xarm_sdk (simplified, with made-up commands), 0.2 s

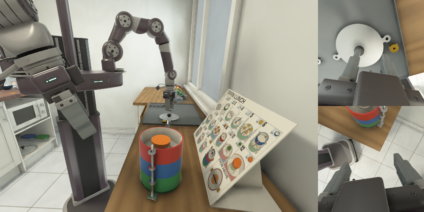R 536 -70 1119, 3 36 -93, 100 -9 0, 94. L 197 499 950, 1 0 -100, 28 -96 1, 45. Base. Camera 872 -117 1250, -75 59 -30, 61 79 1
right.set_servo_cartesian([536.1, -69.8, 1119.0, -179.8, -21.1, 84.7])
right.set_gripper_position(850)
left.set_servo_cartesian([197.5, 498.9, 950.0, 179.6, -0.4, 16.3])
left.set_gripper_position(406)
base.move(0.0, 0.0, 0.0)

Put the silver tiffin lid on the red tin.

right.set_servo_cartesian([536.2, -69.9, 1118.8, -179.8, -21.2, 84.7])
left.set_servo_cartesian([174.9, 520.7, 940.9, 180.0, 0.2, 18.3])
